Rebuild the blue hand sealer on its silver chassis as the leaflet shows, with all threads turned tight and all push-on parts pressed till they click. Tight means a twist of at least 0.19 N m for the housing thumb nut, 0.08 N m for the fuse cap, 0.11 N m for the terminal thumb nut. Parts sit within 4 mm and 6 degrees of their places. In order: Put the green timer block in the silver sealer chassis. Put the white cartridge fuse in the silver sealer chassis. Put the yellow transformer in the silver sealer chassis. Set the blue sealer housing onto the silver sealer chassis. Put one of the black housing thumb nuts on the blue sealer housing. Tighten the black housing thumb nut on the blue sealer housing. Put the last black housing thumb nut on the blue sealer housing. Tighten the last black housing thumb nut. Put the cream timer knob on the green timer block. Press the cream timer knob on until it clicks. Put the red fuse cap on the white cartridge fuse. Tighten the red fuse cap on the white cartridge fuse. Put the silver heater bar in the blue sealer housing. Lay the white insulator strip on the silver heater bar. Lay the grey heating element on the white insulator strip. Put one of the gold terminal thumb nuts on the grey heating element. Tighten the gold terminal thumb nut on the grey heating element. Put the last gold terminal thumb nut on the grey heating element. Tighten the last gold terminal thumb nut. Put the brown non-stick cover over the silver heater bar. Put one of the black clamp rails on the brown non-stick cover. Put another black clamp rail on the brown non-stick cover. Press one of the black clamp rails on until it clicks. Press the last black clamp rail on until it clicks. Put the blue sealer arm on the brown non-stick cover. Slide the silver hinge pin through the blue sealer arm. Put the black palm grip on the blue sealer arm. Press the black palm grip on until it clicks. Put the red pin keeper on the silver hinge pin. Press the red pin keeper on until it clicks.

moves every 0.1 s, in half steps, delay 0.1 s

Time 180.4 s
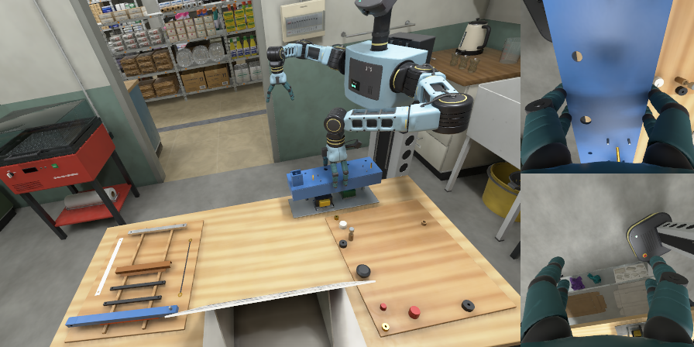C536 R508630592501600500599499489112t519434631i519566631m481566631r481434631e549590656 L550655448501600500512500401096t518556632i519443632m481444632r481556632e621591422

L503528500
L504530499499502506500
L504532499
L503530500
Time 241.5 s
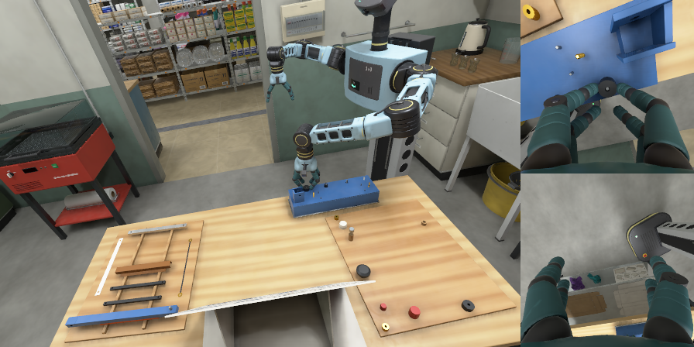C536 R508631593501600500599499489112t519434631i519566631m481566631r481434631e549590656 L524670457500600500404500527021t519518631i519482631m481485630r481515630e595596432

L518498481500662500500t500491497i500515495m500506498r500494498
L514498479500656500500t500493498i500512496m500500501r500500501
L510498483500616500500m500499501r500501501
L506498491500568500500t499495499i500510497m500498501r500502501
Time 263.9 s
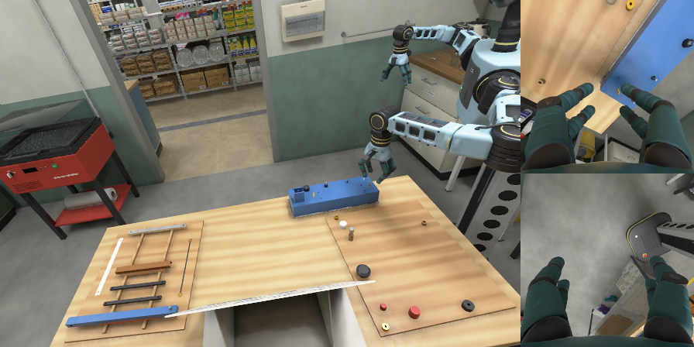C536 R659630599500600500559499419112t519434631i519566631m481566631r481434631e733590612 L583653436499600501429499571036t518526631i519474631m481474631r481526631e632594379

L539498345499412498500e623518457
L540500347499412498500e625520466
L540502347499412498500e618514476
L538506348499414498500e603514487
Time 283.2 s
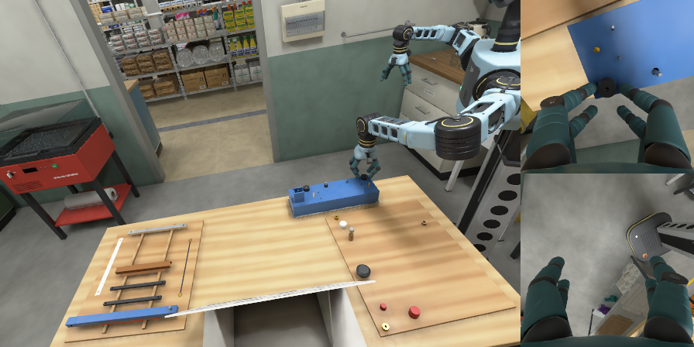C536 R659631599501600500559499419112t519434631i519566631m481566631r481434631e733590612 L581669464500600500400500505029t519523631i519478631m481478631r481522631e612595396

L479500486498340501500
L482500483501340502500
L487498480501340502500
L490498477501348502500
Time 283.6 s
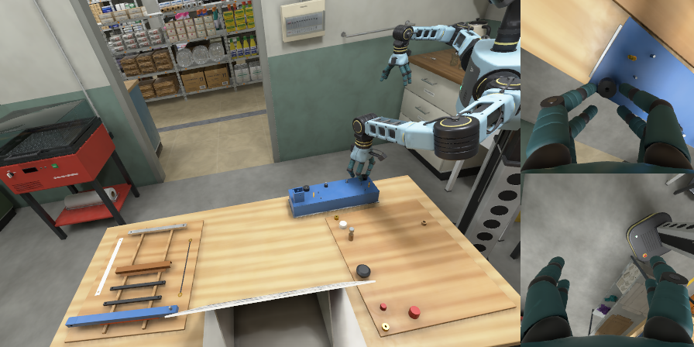C536 R659630599500600500559499419112t519434631i519566631m481566631r481434631e733590612 L578669462500600499431499428029t519523631i519478631m481478631r481522631e612595396

L494498482500388500500
hold
hold
L502500499500492500500
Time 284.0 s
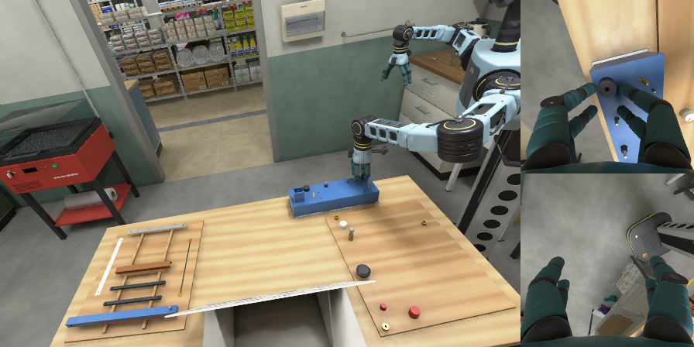C536 R659630599500600500559499419112t519434631i519566631m481566631r481434631e733590612 L577669460500600500491500400029t519523631i519478631m481478631r481522631e613596395

hold
hold
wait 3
L502498499t500496500i500504500m500504500r500496500
L500498500501508502500
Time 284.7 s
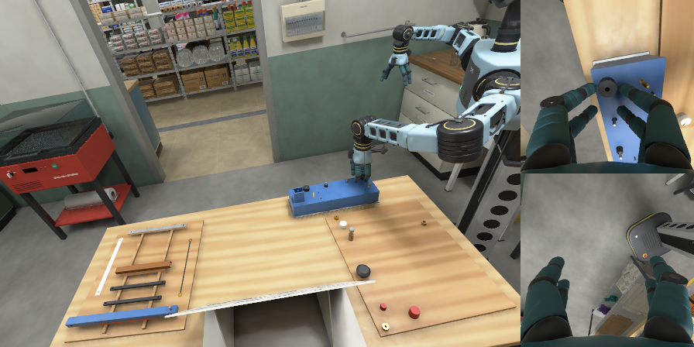C536 R659630599501600500559499419112t519434631i519566631m481566631r481434631e733590612 L577669459500600500494500400029t519523631i519478631m481478631r481522631e613596395

L502498506501550502500t500498500i500501500m500501500r500499500e495496506
L505498514500596500500t500497499i500505499m500506499r500495499
L512498519500634500500t500493498i500512497m500511497r500489497
L517500520500652500500t500490497i500517494m500517494r500484495
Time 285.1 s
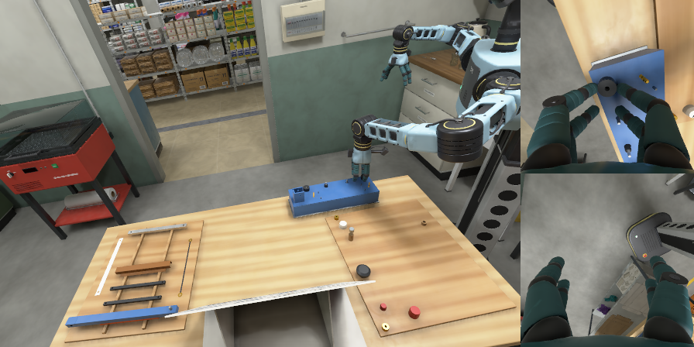C536 R659630599500600500559499419112t519434631i519566631m481566631r481434631e733590612 L577669460499600500475500403023t519519631i519480631m481481631r481519631e613596395

L519500516500660500500t500491497m500513495e493494508
L524500512500662500500t500491497
L525500506500662500500t500493498i500511496m500500501r500500501
L526500501500662500500t500495499i500508497m500497501r500503501
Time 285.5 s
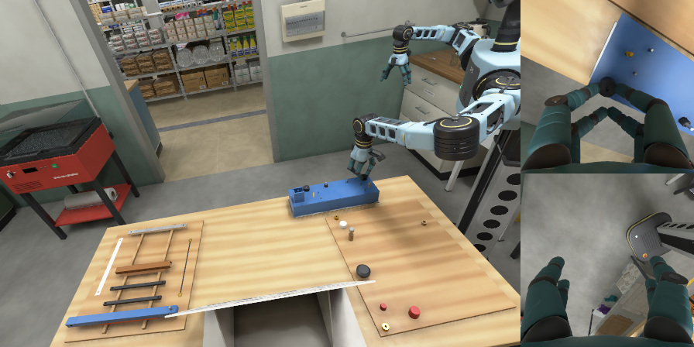C536 R659631599501600500559499419112t519434631i519566631m481566631r481434631e733590612 L579669463500600500412500453018t519517630i519483631m481494627r481507627e612595396

L526500495500662500500t500497500i500506499m500495502r500505502
L526500491500662500500t500498500i500505499m500495502r500505502
L524500485500662500500i500504499m500495502r500505502e511494484
L520500480500662500500t500499499m500496501r500504501
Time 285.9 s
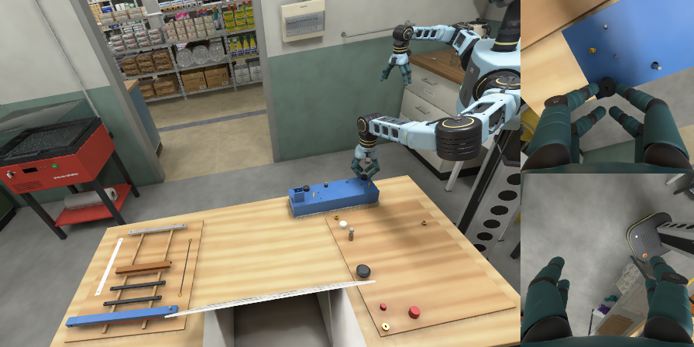C536 R659631600500600500559499419112t519434631i519566631m481566631r481434631e733590612 L583669464500600500407500537020t519518631i519482631m481490629r481511629e613595395

L515500476500662500500t500499500i500503499m500496501r500504501
L511500474500662500500
L505500474500662500500r500501500
L501500474500654500500i500504499m500501500
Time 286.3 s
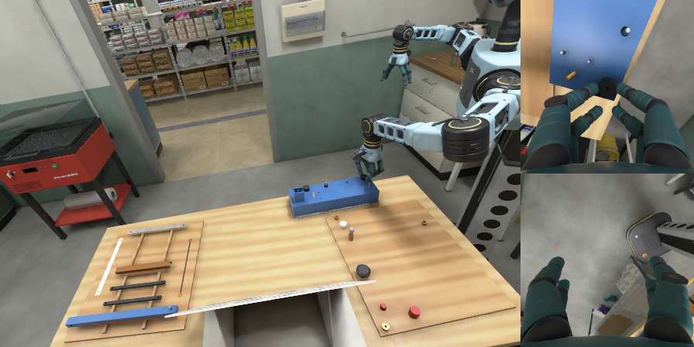C536 R659630599500600500559499419112t519434631i519566631m481566631r481434631e733590612 L586669461500600500469500595021t519518631i519482631m481486630r481515630e615595392

L498500481500614500500i500503499m500500501
L499500488500568500500m500499500r500501500
hold
Li500502500m500499500
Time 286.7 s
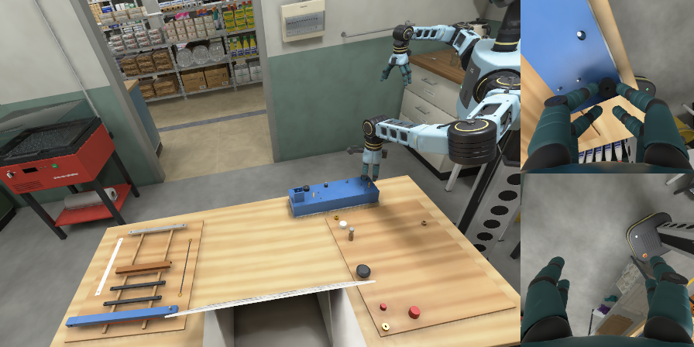C536 R659630599500600500559499419112t519434631i519566631m481566631r481434631e733590612 L586669457500600500536500593021t519518631i519482631m481485631r481516630e617595390

Lt500499500
L502500499
L502500499500498500500
L502500499500494500500i500501500
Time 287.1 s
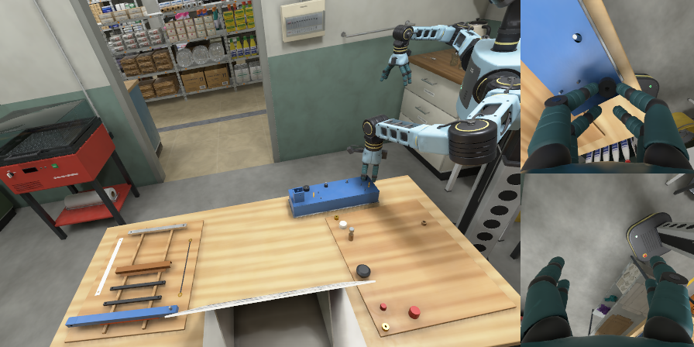C536 R659630599500600500559499419112t519434631i519566631m481566631r481434631e733590612 L586669457500600500540500592021t519519631i519481631m481484630r481516630e617595390

L501500502500482500500t500501500i500499500m500499500r500501500
L503500508500442500500t500503500i500496500m500497500r500503500e490496510
L504500515500398500500t500504500i500496500m500496500r500504500e486494515
L501500522500364500500m500496500
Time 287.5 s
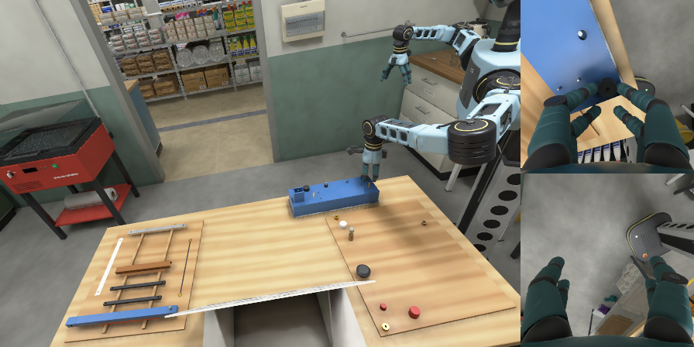C536 R659630599501600500559499419112t519434631i519566631m481566631r481434631e733590612 L586669458500600500525500597025t519521631i519479632m481483631r481518630e617595390

L498500524500348500500m500496501r500503501
L494500522500342500500r500503501
L490498520500340500500
L485498516500340500500m500498500
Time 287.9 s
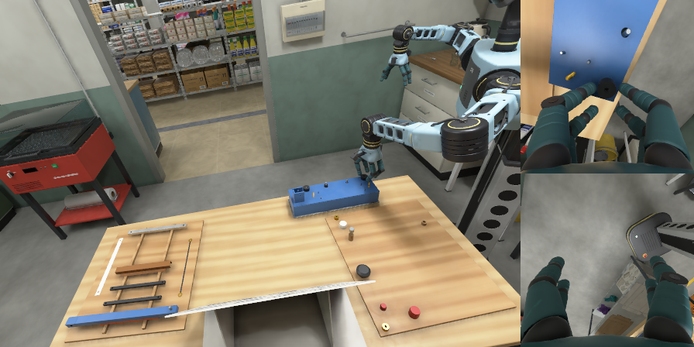C536 R659630599500600500559499419112t519434631i519566631m481566631r481434631e733590612 L585669462500600500448500585030t519523631i519477632m481479631r481521631e615595393

L482498513500340500500e484500519
L478500507500340500500e488496514
L477500502500340500500
L476500498500340500500
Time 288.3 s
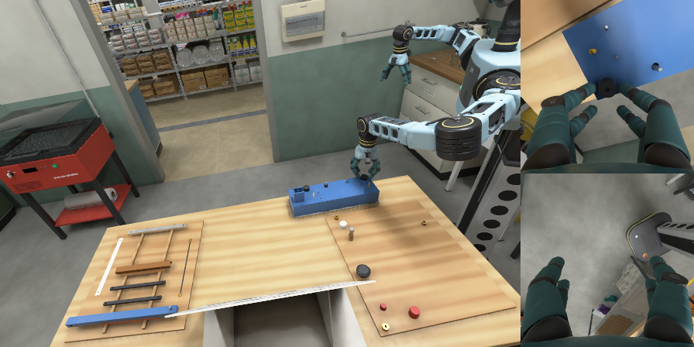C536 R659631599501600500559499419112t519434631i519566631m481566631r481434631e733590612 L582669464500600500401500516030t519523631i519477632m481477631r481522631e613595396

L477498492500340500500
L480498487500340500500
L482498483501340502500
L486500478501340502500e504496495
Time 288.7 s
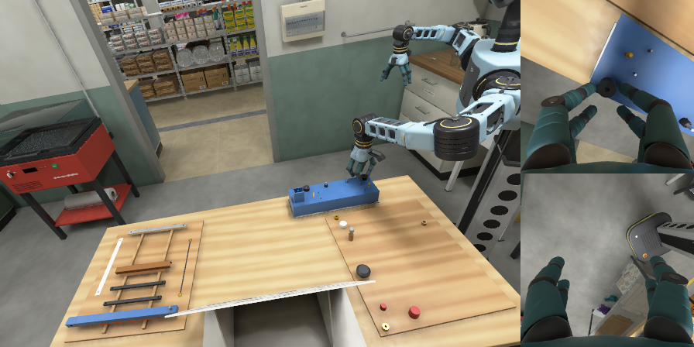C536 R659630599500600500559499419112t519434631i519566631m481566631r481434631e733590612 L578669463500600500423500436030t519523631i519477632m481477631r481522631e612596396

L490500477500348500500e505496494
L494500482500388500500
L499498488500434500500
hold
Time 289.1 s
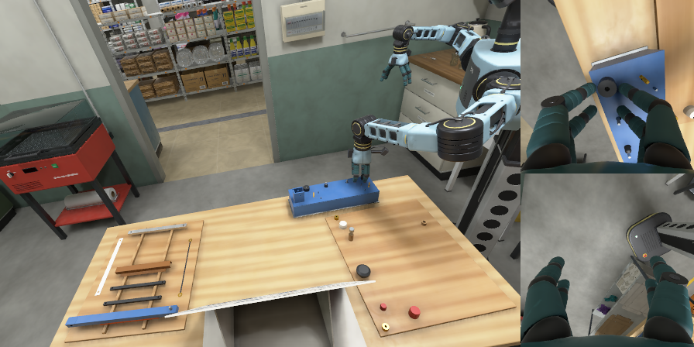C536 R659630599501600500559499419112t519434631i519566631m481566631r481434631e733590612 L576669460500600500488500401030t519523631i519477632m481477631r481522631e613595395

hold
hold
hold
L503500500t500495500i500505500m500505500r500496500
L503500500500510500500t500496499i500507498m500506499r500494499
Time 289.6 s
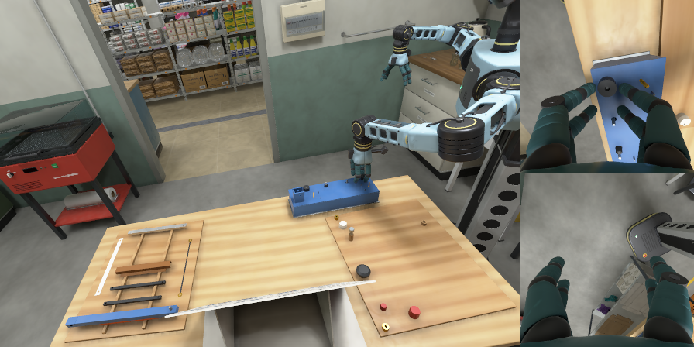C536 R659630599501600500559499419112t519434631i519566631m481566631r481434631e733590612 L576669459500600500495500400030t519523631i519477632m481477631r481522631e614595395

L504500509500550500500t500496500i500504500m500504500r500496500
L506500515500596500500t500496499i500506498m500505498r500494498
L510500520500634500500t500492497i500512496m500510496r500490496
L514500519500652500500t500490496i500515494m500513495r500487495
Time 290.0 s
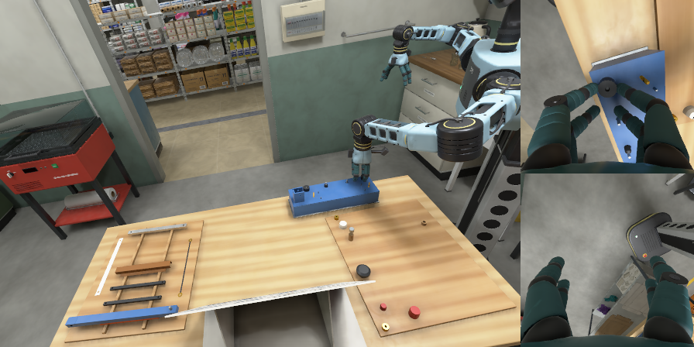C536 R659630599501600500559499419112t519434631i519566631m481566631r481434631e733590612 L577670460500600500475500403021t519519631i519482631m481482631r481517631e613596395

L519500516500660500500t500493497i500512495m500508497r500492497e491496512
L522498513500662500500t500493498i500511496m500503499r500497499
L526498508500662500500t500495499i500509498m500498502r500502502
L527498502500662500500t500496499i500507498m500496502r500504502
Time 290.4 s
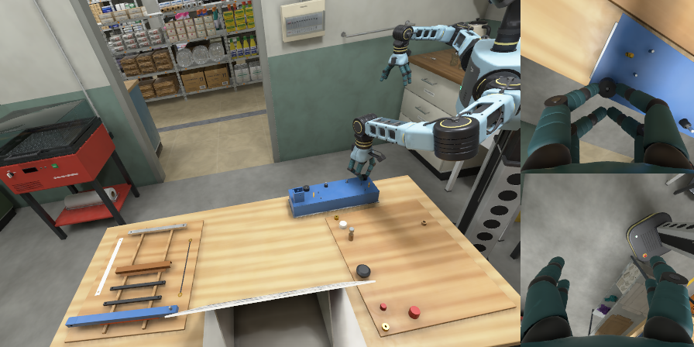C536 R659630599501600500559499419112t519434631i519566631m481566631r481434631e733590612 L579670463500600500412500453019t519517630i519483630m481492627r481507627e612595397

L528498497500662500500t500497499i500506498m500495502r500505502
L526500491501662502500t500498500i500504499m500495502r500505502
L523500488501662502500i500503499m500495502r500505502e511494484
L520500483500662500500t500499500r500504501
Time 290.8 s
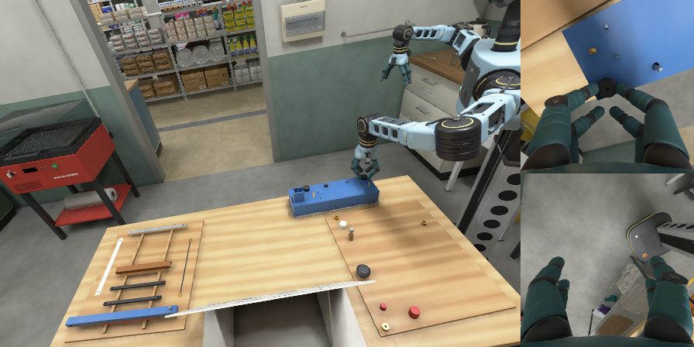C536 R659630599501600500559499419112t519434631i519566631m481566631r481434631e733590612 L583670463500600500407500537020t519518631i519482631m481488629r481512629e613596395

L516500478500662500500i500503500m500497501r500503501
L512500476500662500500i500503499
L505500474500662500500i500502499m500498500r500502500
L501500474500654500500t500499500
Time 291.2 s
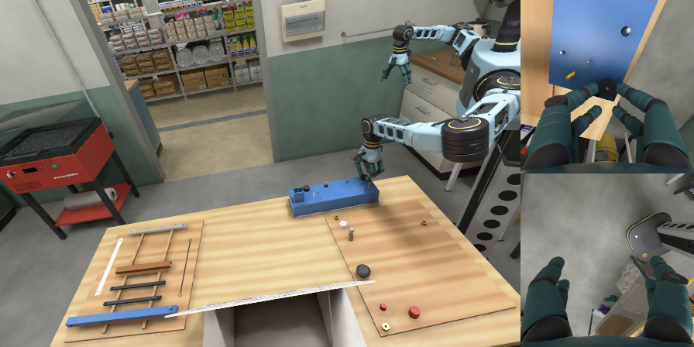C536 R659630599500600500559499419112t519434631i519566631m481566631r481434631e733590612 L586670461500600500468500595021t519518631i519482631m481484631r481515630e615595393

L498500481500614500500
L499500488500568500500i500503499
L501500494t500497499i500505499m500502500r500498500
Li500506499m500503499r500497499
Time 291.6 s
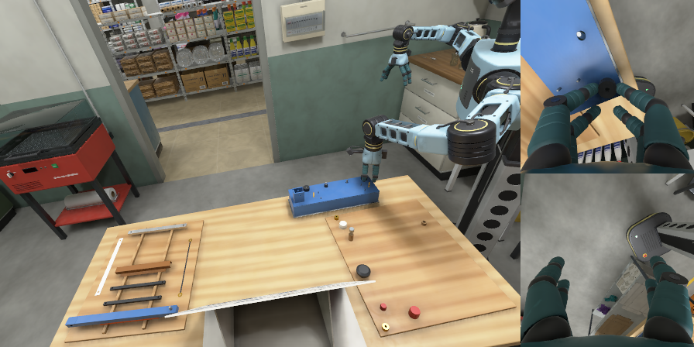C536 R659630599501600500559499419112t519434631i519566631m481566631r481434631e733590612 L586670458500600500535500594021t519518631i519481631m481483630r481517630e617595390

Lt500496499m500503499r500497499
Lt500497499
Lt500498499i500503499m500500501r500500501
L503500500500494500500t500499500i500501500m500499501r500501501
L502500503500482500500t500501500i500499500m500498500r500502500
